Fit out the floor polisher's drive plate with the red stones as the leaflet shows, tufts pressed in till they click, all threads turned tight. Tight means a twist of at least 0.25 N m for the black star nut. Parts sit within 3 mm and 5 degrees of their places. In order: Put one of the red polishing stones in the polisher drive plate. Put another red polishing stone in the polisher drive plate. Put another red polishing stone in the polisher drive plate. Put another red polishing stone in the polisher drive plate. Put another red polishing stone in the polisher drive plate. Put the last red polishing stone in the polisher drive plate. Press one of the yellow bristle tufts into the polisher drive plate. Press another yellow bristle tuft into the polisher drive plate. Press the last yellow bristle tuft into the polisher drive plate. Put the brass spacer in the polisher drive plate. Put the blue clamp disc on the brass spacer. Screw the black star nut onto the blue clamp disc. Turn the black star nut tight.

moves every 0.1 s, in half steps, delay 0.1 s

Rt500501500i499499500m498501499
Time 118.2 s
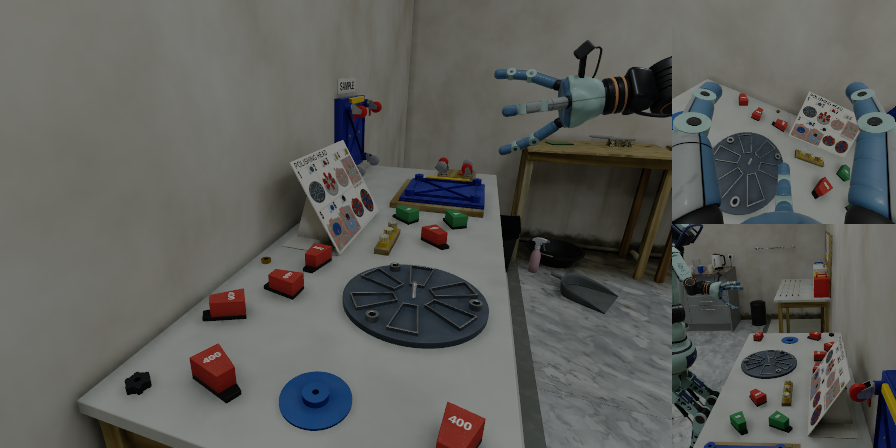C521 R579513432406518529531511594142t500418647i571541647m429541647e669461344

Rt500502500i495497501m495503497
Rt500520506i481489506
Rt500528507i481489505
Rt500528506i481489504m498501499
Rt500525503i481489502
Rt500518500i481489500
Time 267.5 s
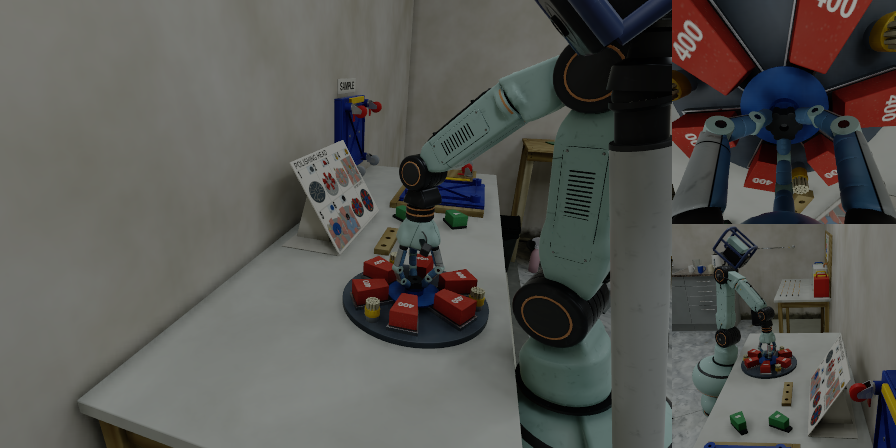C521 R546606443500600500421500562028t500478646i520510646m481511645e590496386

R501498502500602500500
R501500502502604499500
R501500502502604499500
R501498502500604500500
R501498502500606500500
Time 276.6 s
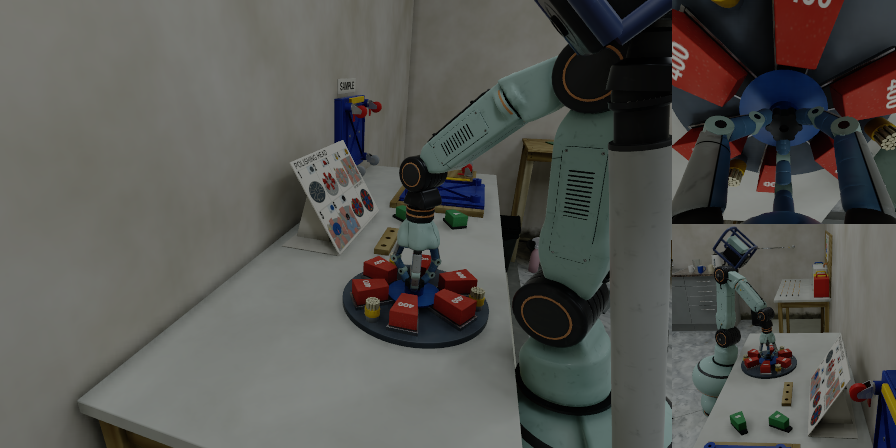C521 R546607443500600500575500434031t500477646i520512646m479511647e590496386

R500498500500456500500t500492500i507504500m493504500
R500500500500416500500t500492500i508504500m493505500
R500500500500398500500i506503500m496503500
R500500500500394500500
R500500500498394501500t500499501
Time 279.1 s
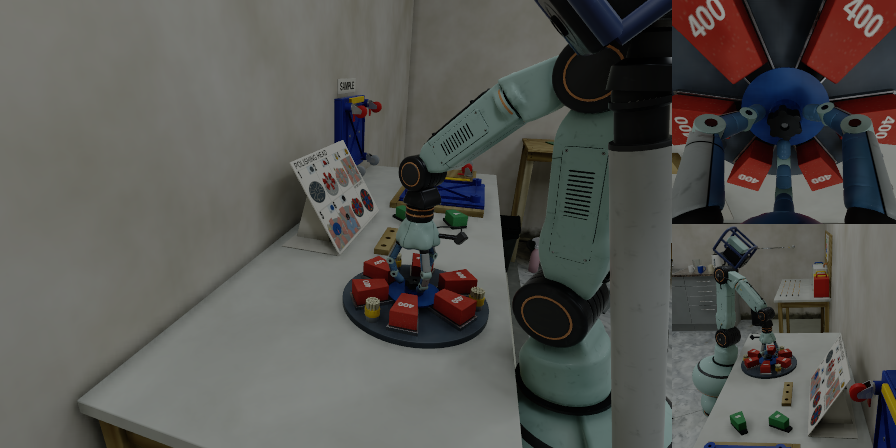C521 R546607443500600500430500429049t500467647i528516646m472516647e590496386

R500500500500400500500
R500500500500438500500
R500500500500478500500
hold
hold
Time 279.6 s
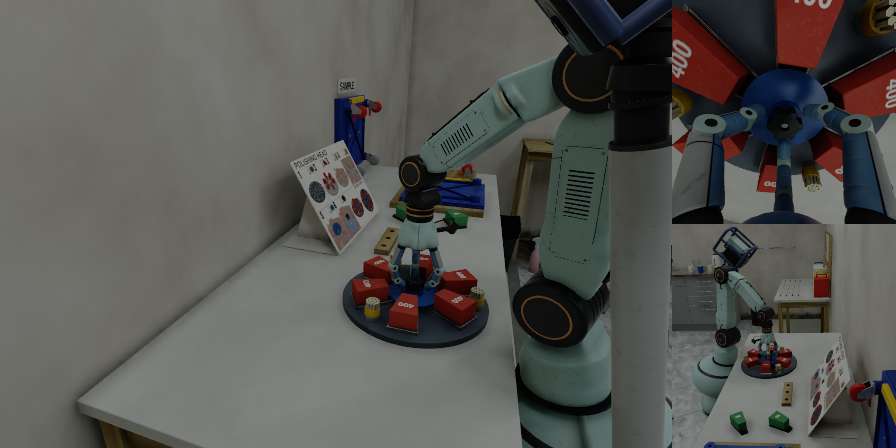C521 R546607443500600500481500402049t500467647i528516646m472516647e590496386

R500502500500504500500t500507500i495497500m506497500
R500502500500506500500t500513500i490494500m511494500
hold
R500500500500508500500i496498500m505497499
R500500500500544500500t500502499
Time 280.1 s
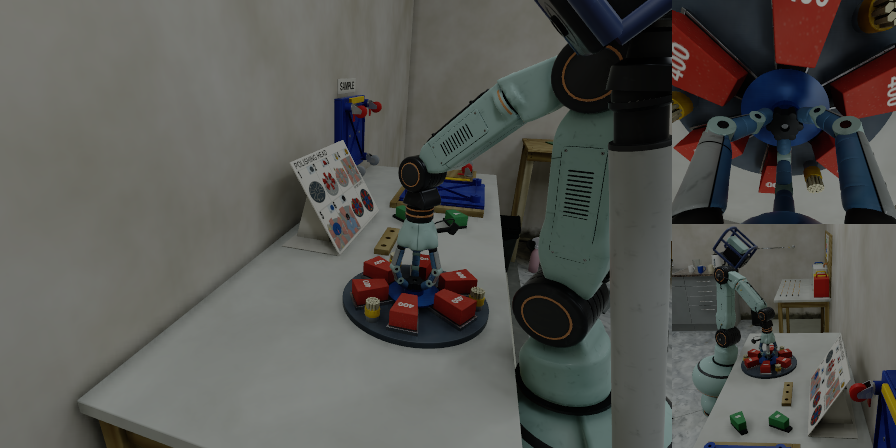C521 R546607443500600500477500403031t500478648i521512647m479512647e590496386

R500500500500584500500t500509496i490495496m511493495
R500500500502604499500t500516492i481490490m519488490
R500500500502608499500t500521490i475487486m524484486
R500500500500606500500t500520490i476487486m523485486
R500498500500606500500
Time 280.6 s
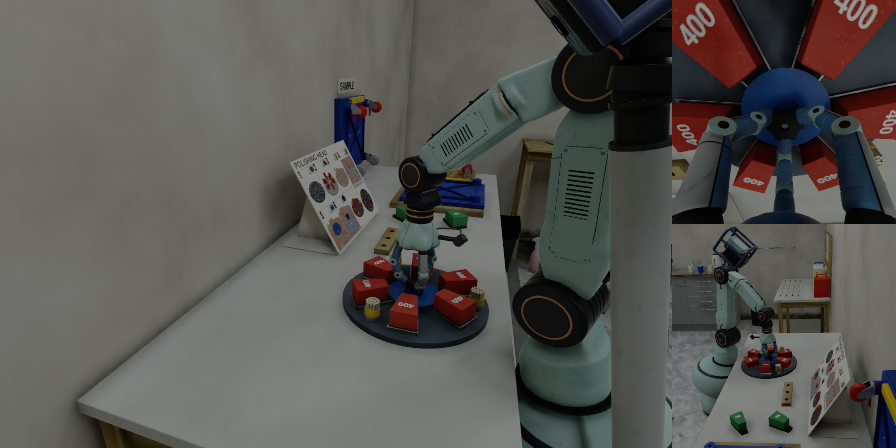C521 R546607443500600500413500451028t500479647i520511646m482512646e590496386

R500498500502606499500m522485486
R500498500502606499500
R498498501500606500500
R498498501500608500500
R498498501503606501500
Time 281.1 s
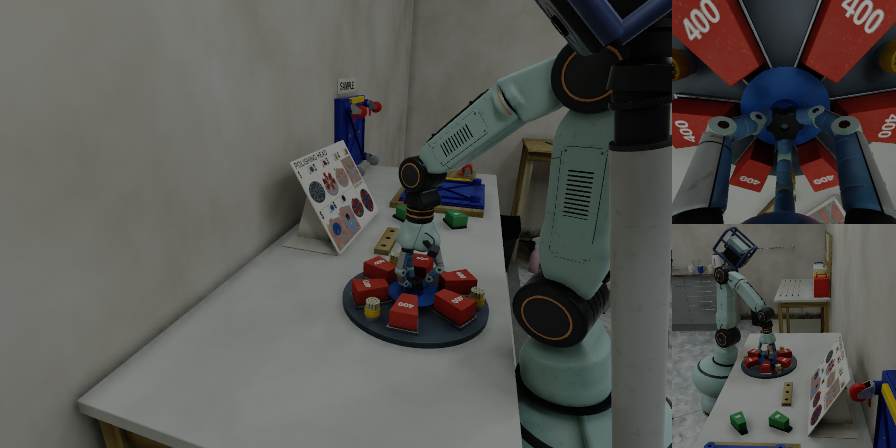C521 R546607443501600500412501547028t500479647i520511646m482512646e590496386

R498498501503606501500
R499498503500606500500
R499498503500608500500
R499498503502606499500i477489487m522484486
R499498503502606499500
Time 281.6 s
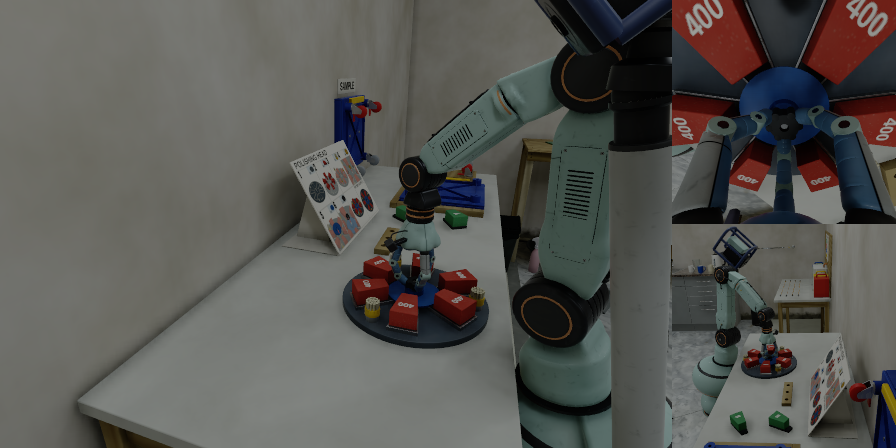C521 R546607443500600500493500600028t500478647i520511646m481511646e590496386

R499498503502606499500
R499498503502608499500
R501498502502608499500
R501498502502606499500
R501498502502606499500
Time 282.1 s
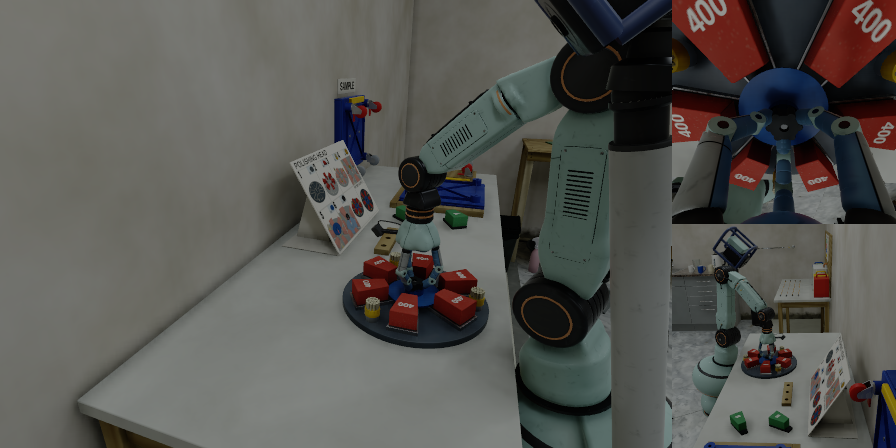C521 R546607443500600499580500559028t500478647i519511646m481511646e590496386

R501498502502606499500
R501496502502606499500
R501496502502608499500i479487488
R501498502502608499500
R501498502502598499500
